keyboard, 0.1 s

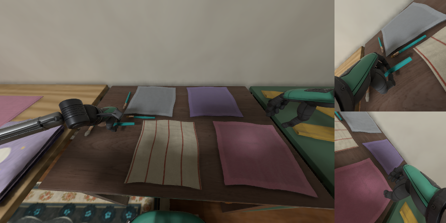R 361 293 245, 1 100 0, -30 0 95, 35, tips 15 22 124, 21 72 125, 4 72 125, -12 73 122, -28 75 109. L -238 401 311, 0 100 1, 1 1 -100, 3, tips 18 -34 105, 18 -59 108, 6 -45 64, -10 -41 58, -22 -41 52. Base. Head 3 32. Camera 1197, -2 71 70, 100 3 0

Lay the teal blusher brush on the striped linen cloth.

L> d3 r1 s1 x3
